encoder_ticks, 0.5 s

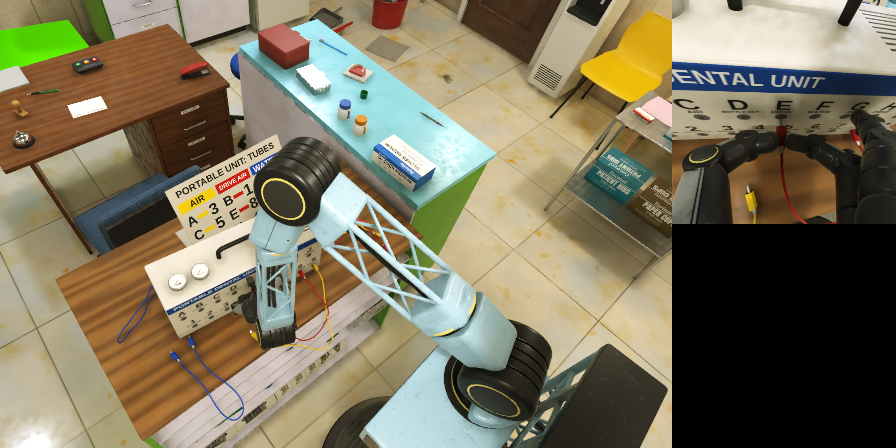R joints -14 59 12 126 47 -58 77, 662 118 120, 68 -29 -67, -30 -95 11, 6, tips 0 -18 158, 30 95 176, 0 11 160, -30 95 176. Torso joints 781. Base. Camera 147 449 1303, 36 -47 -80, -70 -71 9
1888,2720,2183,3481,2579,1387,2919,6,0,-18,158,30,95,176,0,11,160,-30,95,176,781,0,0,2048

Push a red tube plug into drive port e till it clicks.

1889,2723,2181,3468,2583,1390,2915,0,0,-11,154,30,95,176,0,-1,153,-30,95,176,781,0,0,2048
